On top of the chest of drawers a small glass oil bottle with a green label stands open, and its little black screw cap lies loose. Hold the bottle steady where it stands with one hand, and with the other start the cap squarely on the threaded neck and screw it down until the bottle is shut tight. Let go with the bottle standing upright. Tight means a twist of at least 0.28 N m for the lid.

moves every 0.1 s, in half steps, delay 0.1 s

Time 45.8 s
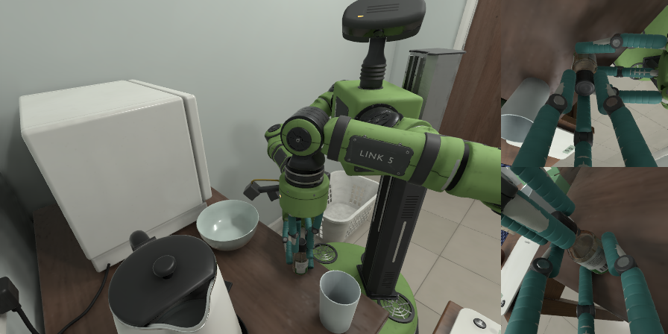C528 R520605341490531405401510513041e521589464 L519593340500600501476499597022e582546312

L500496498
L500478498
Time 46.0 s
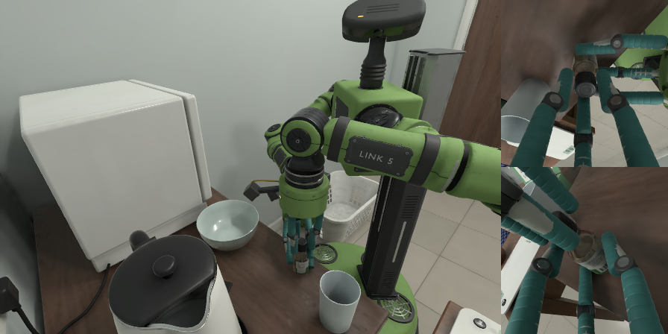C528 R521605341492531405401511512041e520588465 L519593340500600501477499597032e582546312

L500466500
L500470500
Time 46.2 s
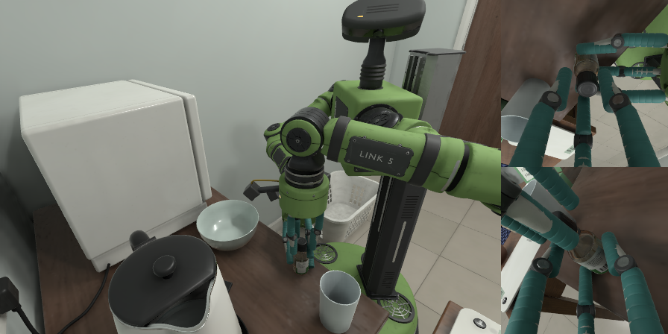C528 R521605341492530405401511511041e520588465 L519592340500600500478499597032e582546312

hold
L500492500
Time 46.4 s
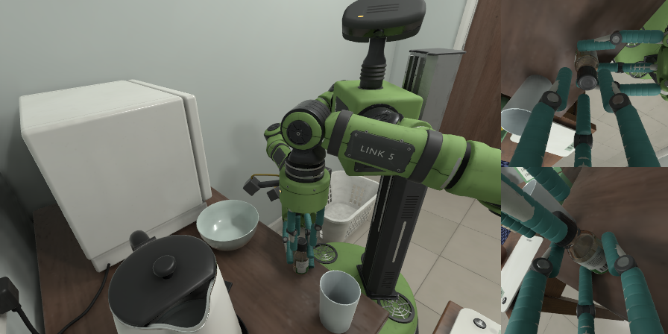C528 R521605341492531405401510511041e520588465 L519589340500600500478499597032e582547312

hold
hold
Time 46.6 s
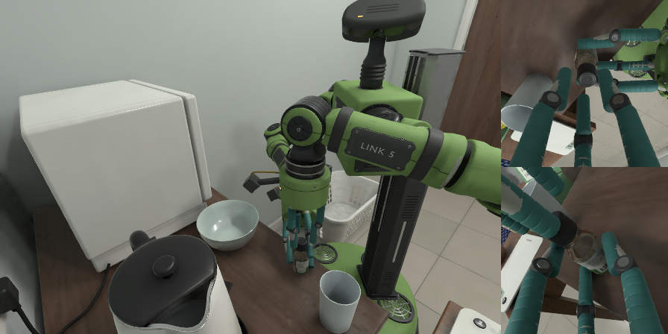C528 R521605341492531405401510511041e520588465 L519588340500600501478499598032e582547312

hold
R498500500500500500510 L500470500
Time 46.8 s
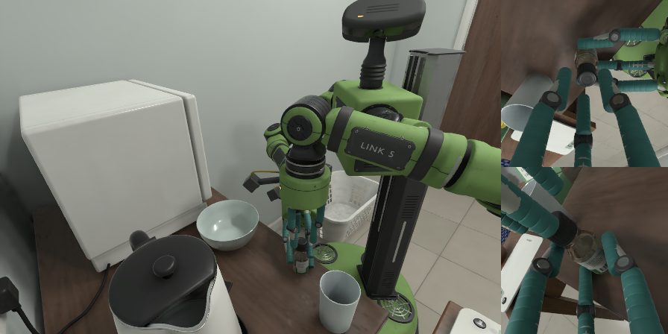C528 R521605341492531405401510511041e520588465 L519588340500600501478499598032e582547312

R498500500500500500505 L500440500e475502499
R498496509 L498412500e467498499
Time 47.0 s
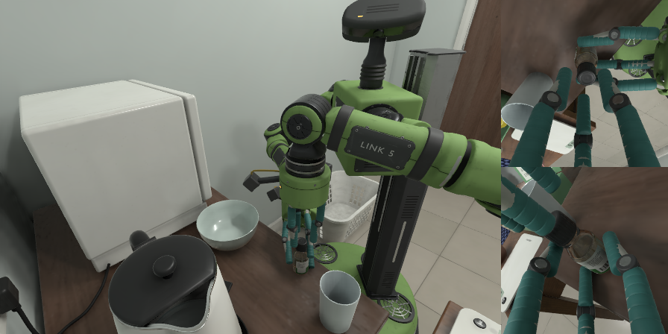C528 R520605341492530405401510512050e520588465 L519587340500600501478499598032e581547312

R500494518e489492517 L500404500e461492501
R502486536 L500418500e466490502
